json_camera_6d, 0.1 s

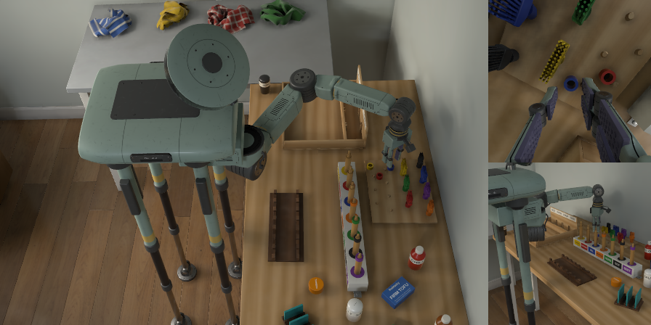R 537 -15 2058, 7 63 77, -88 40 -25, 33. Base. Camera 1680, -7 -63 -77
{"arm": {"position": [0.537, -0.015, 2.058], "rotation": [0.468, 0.662, -0.585, -0.881, 0.404, -0.248], "gripper": 0.033}, "base": [0.000, 0.000, 0.000]}

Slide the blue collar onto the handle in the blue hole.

{"arm": {"position": [0.536, -0.006, 2.067], "rotation": [0.468, 0.662, -0.585, -0.881, 0.404, -0.248], "gripper": 0.033}, "base": [0.000, 0.000, 0.000]}
